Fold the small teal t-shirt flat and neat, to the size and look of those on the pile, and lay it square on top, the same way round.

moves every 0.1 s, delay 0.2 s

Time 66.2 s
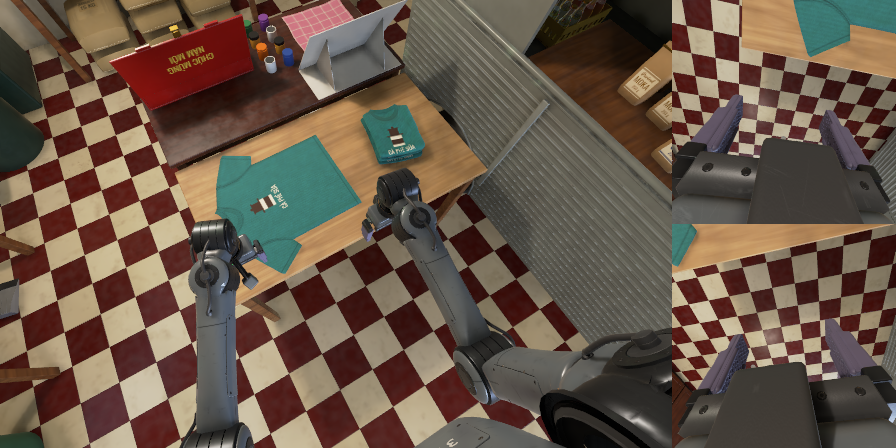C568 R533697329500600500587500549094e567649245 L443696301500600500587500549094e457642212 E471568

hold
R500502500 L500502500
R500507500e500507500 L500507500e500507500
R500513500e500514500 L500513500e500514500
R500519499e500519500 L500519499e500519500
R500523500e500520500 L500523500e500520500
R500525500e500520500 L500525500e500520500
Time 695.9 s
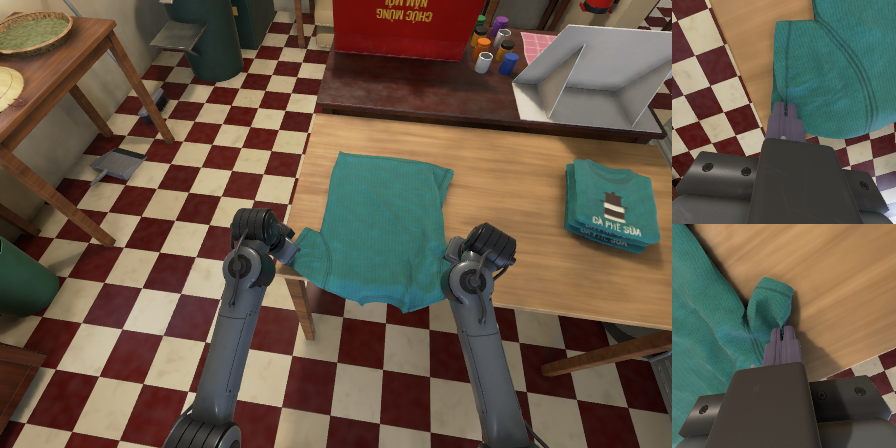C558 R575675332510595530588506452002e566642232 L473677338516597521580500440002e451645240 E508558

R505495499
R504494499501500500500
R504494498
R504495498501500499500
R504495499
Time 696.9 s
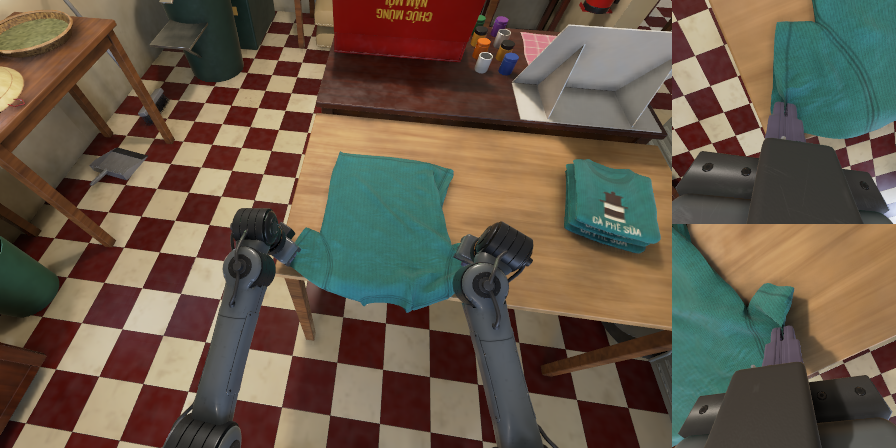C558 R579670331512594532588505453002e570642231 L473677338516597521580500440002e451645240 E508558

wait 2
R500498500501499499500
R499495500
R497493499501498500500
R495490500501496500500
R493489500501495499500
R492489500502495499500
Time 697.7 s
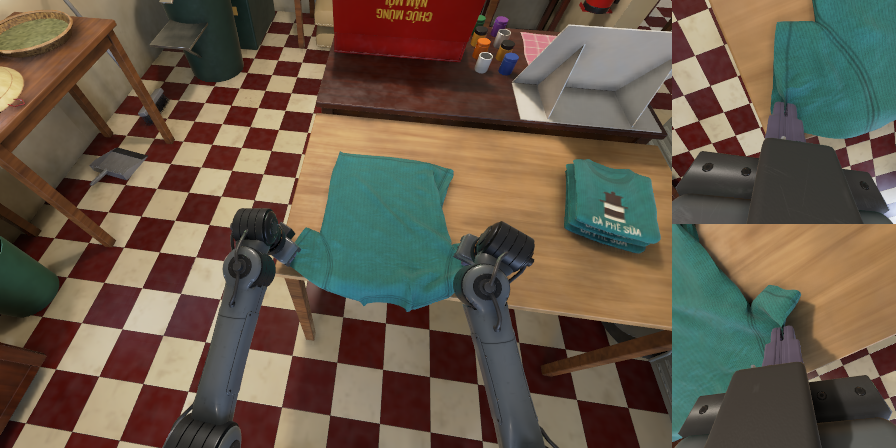C558 R578667331511594534590505456002e571642230 L473677338516597521580500440002e451645240 E508558

R491489500502495499500
R490490499501495499500
R490490500502495499500
R489491500502494499500
R486493500502493499500
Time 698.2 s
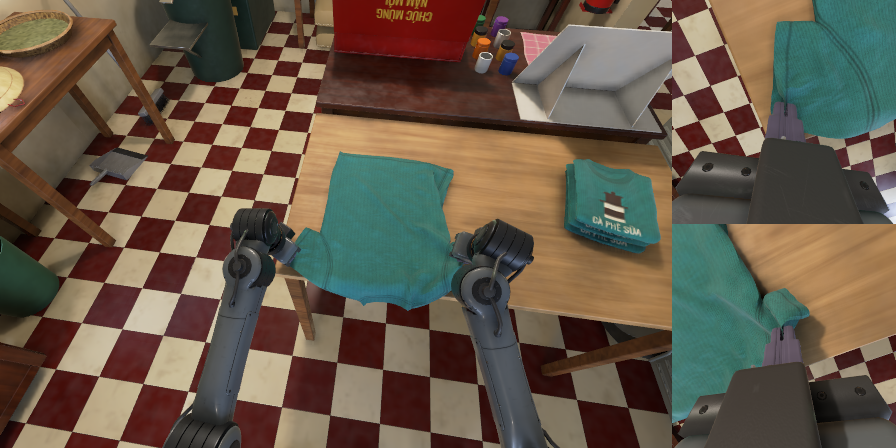C558 R573661331510592538593505465002e572643230 L473677338516597521580500440002e451645240 E508558

R485493501502492498500
R484493501502492498500
R484494501502492498500
R484495501502493499500
R486496501502494499500 L500500500
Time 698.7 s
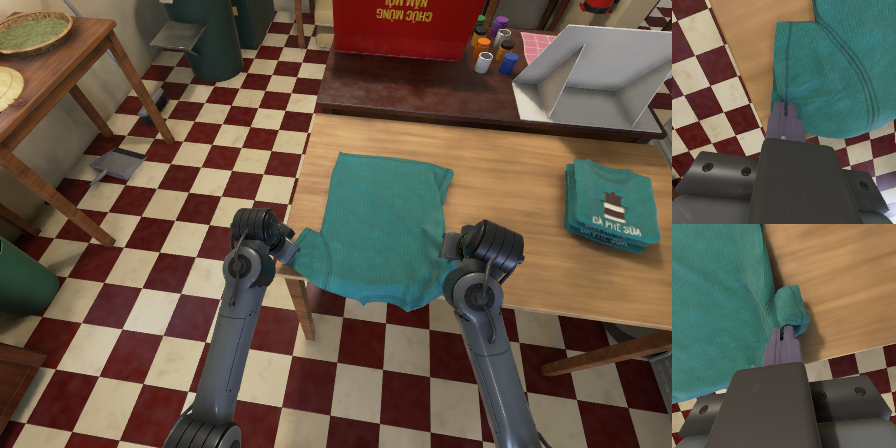C558 R564657331507590543598502479002e570643229 L473677338516597521580500440002e451645240 E508558

R489498500501495499500
R492499500501496499500
R496499500
hold
hold
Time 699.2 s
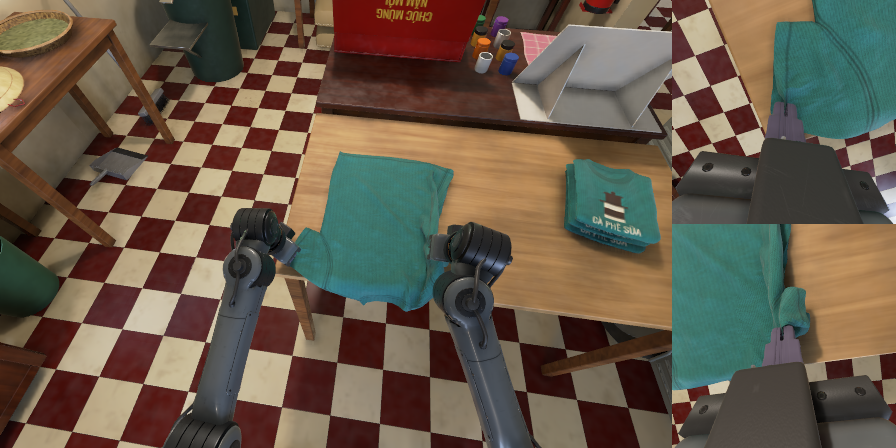C558 R559655331505589545599501487002e568644228 L473677338516597521580500440002e451645240 E508558

hold
hold
hold
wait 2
R497500500500499500500
R494501501500498500500
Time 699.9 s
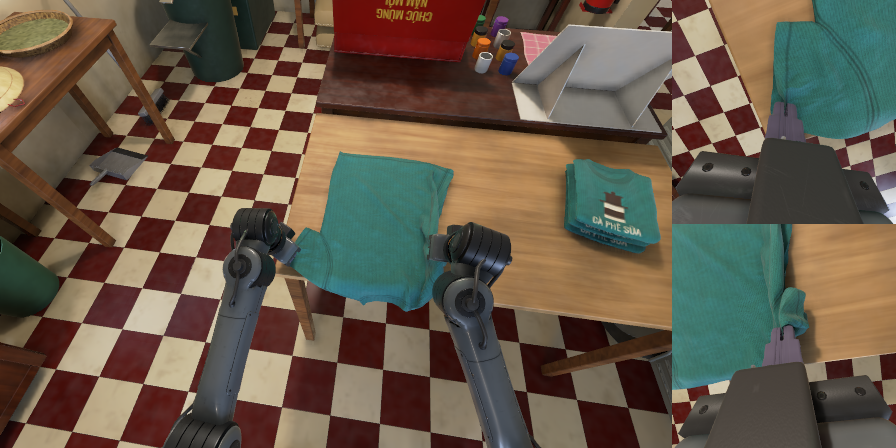C558 R559655331505589545599501487002e568644228 L473677338516597521580500440002e451645240 E508558

R490503501501496499500
R487504502501495499500
R486505502501495499500
R485506502501494498500
R485507502501493498500
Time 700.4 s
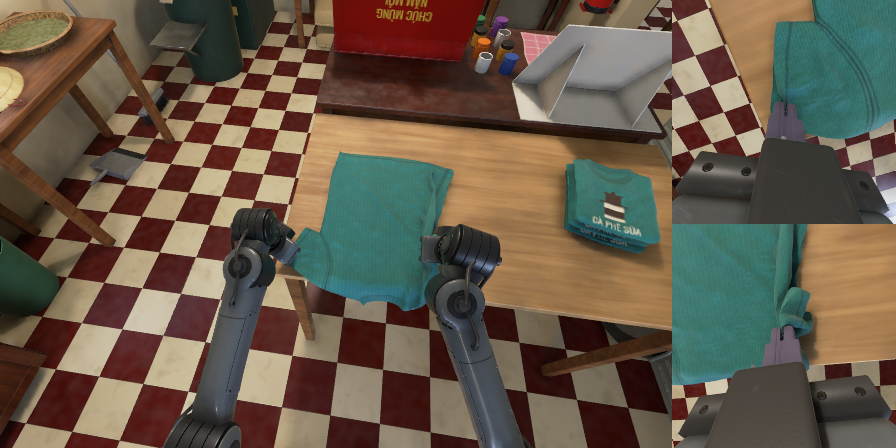C558 R553657332503588547600500494002e565644228 L473677338516597521580500440002e451645240 E508558

R486508502501493499500
R487509502501494499500
R488509502501494499500
R490510502501494499500
R490511501500495499500
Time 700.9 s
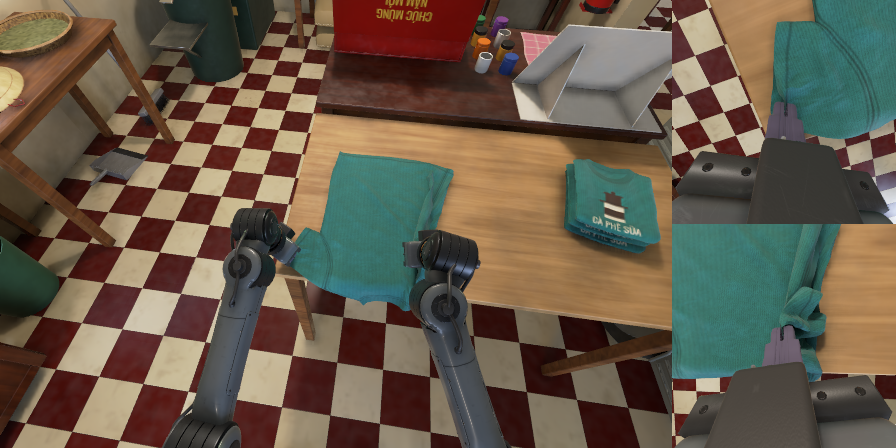C558 R546662333500588548600497506002e559645225 L473677338516597521580500440002e451645240 E508558

R490513501500495499500
R491513502500494499500
R492513502500495499500
R494512501500496499500
R496510501500497499500
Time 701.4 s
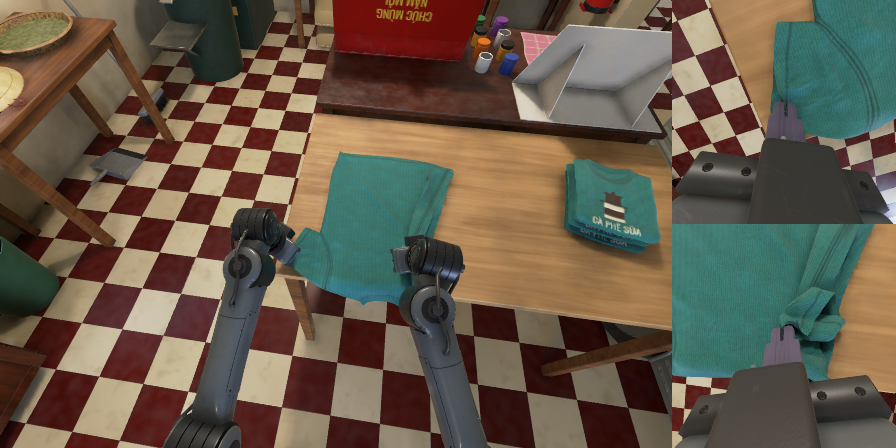C558 R541669334496588548599495516002e553646223 L473677338516597521580500440002e451645240 E508558

R498507501500498500500
hold
R499500500500499500500
hold
hold
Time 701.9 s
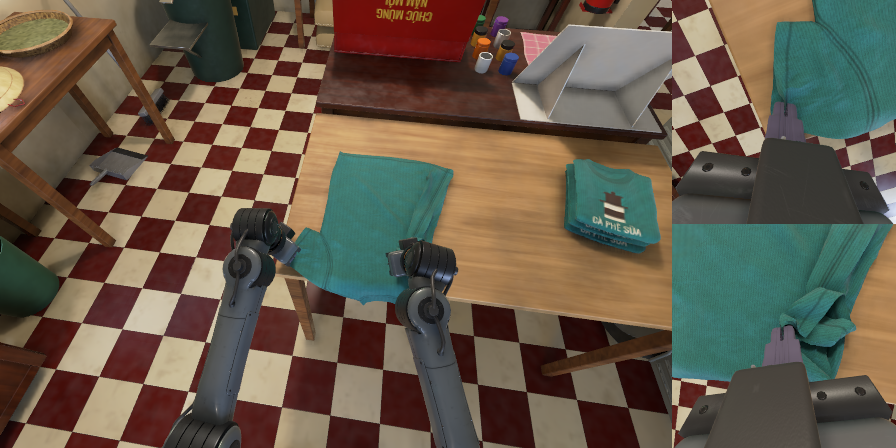C558 R539672335495588548598495520002e550646222 L473677338516597521580500440002e451645240 E508558

R500499500500500500511
R501499500500500500518
R501498500
R500498500500500500522
hold
R500498500
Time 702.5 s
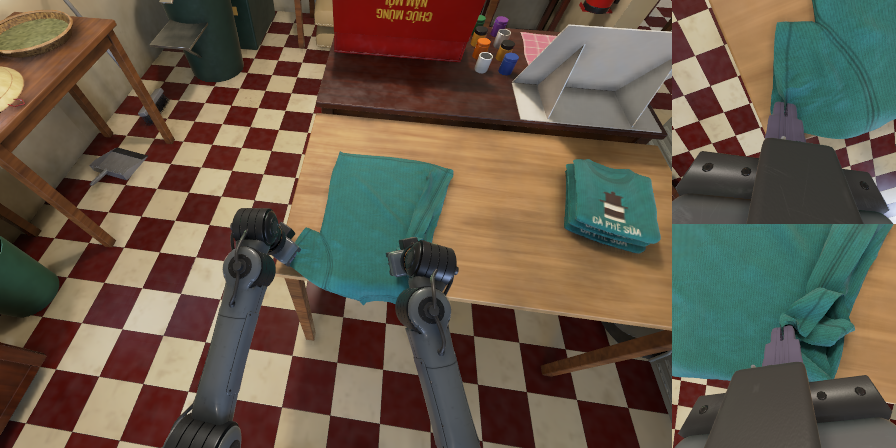C558 R539671334495588548598495520012e551646223 L473677338516597521580500440002e451645240 E508558

hold
R500498500
R500497500
R500496500500501500500
R501494500500502500500
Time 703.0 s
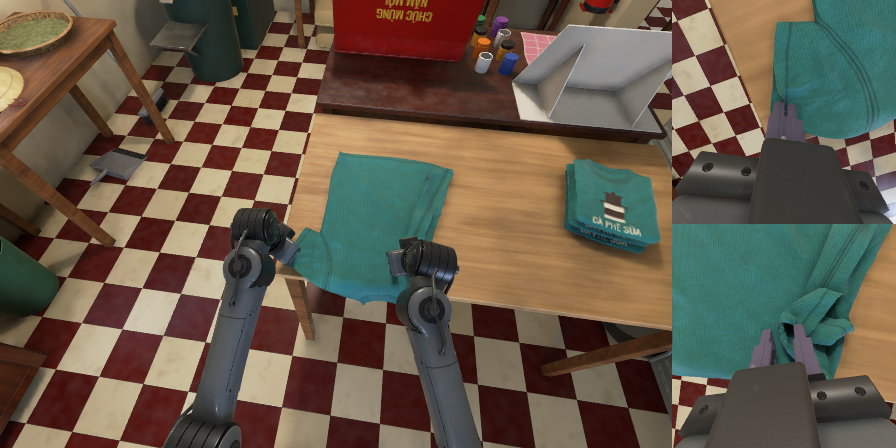C558 R539670334495588548598495520024e551646223 L473677338516597521580500440002e451645240 E508558

R502491499499502500500
R502490499499502501500
R503489500499502501503
R504489500498504500500
R506488500498506501506
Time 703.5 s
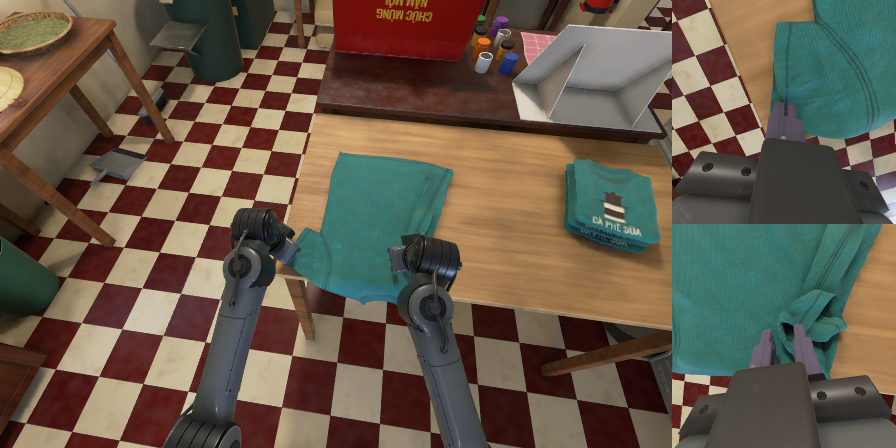C558 R540666334496588547599496516024e554646225 L473677338516597521580500440002e451645240 E508558

R510488502498508501500
R514488503497510501509
R518487504497510502500
R520487504497510502500
R517490503497508501500
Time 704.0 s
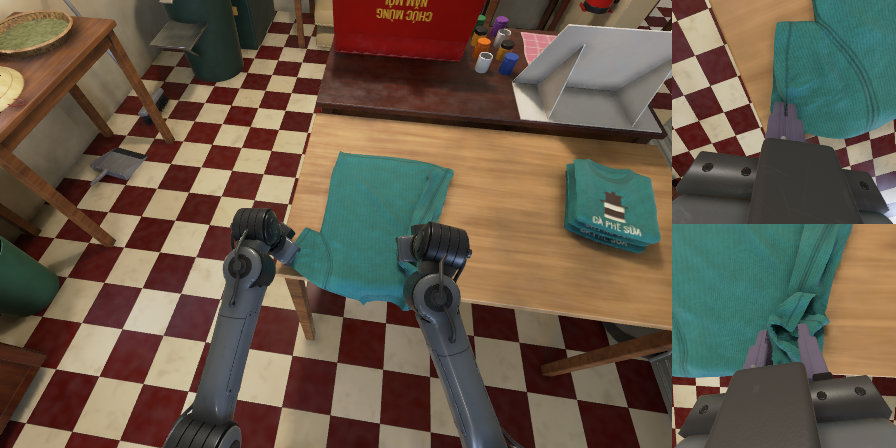C558 R546659335501590544600498502033e562642232 L473677338516597521580500440002e451645240 E508558

R511493502498505501500
R506497501
hold
hold
hold
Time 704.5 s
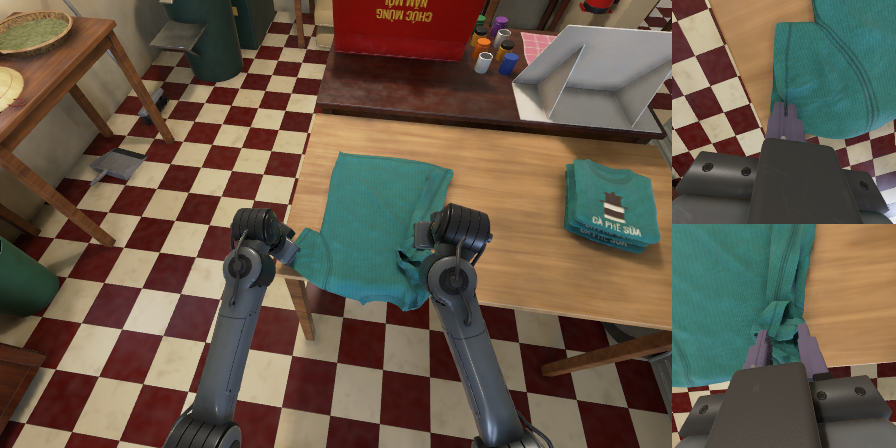C558 R552655336504591540600500492033e565640235 L473677338516597521580500440002e451645240 E508558

R500501500500499499500
R500501500500497499500
R501501500499494499500
R501502500499492498500
R501502500499491497500
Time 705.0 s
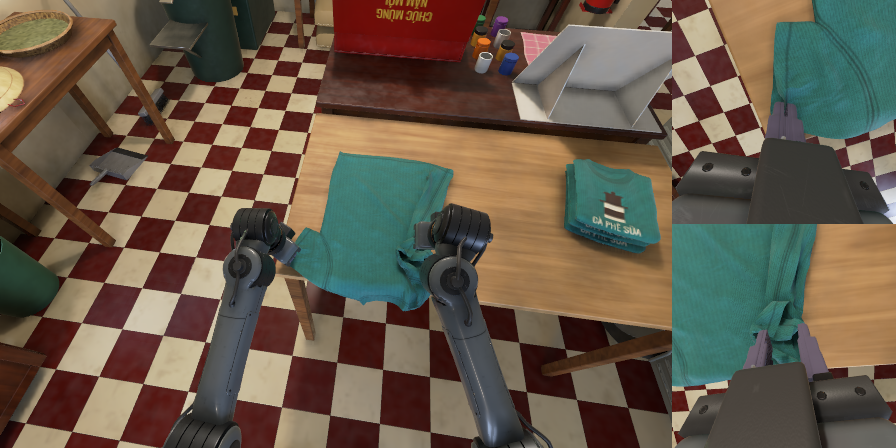C558 R552655336503592540600498497033e564641235 L473677338516597521580500440002e451645240 E508558

R501502500499489497500
R501503500498487497500
R501504499498485496503
R502503499499485496500
R502503500499485496500
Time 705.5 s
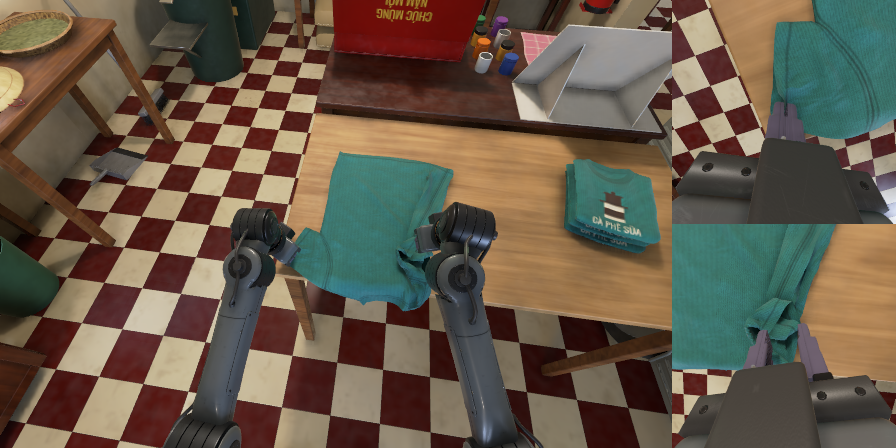C558 R553657336500593538598492520033e561641234 L473677338516597521580500440002e451645240 E508558

R502503500498485495500
R502503500498485495500
R502503500498485496500
R502504499498485496500
R502503499498485496500
